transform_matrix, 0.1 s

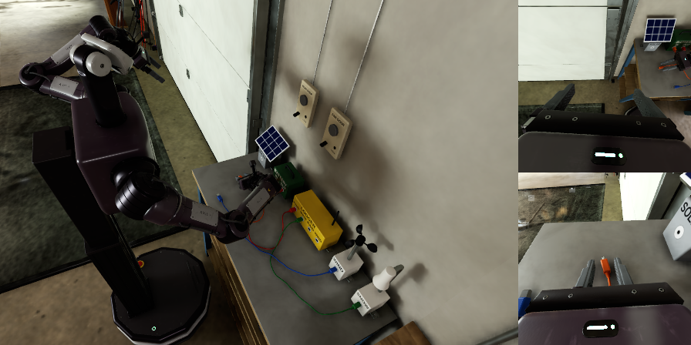R 506 97 864, -8 82 -56, 99 10 0, 36. L 272 504 1232, 63 -3 -77, -10 -99 -4, 110. Base. Camera 99 -764 1909, 34 60 -73, 90 -43 7
right matrix: -0.057 0.995 -0.083 0.506 0.559 0.101 0.823 0.097 0.827 0.001 -0.562 0.864; gripper: 0.036
left matrix: 0.769 -0.096 0.632 0.272 -0.097 -0.995 -0.033 0.504 0.632 -0.036 -0.774 1.232; gripper: 0.110
base: 0.000 0.000 0.000

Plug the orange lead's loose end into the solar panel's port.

right matrix: -0.058 0.995 -0.081 0.506 0.560 0.099 0.822 0.099 0.826 0.003 -0.563 0.858
left matrix: 0.770 -0.096 0.631 0.272 -0.098 -0.995 -0.031 0.504 0.631 -0.038 -0.775 1.232
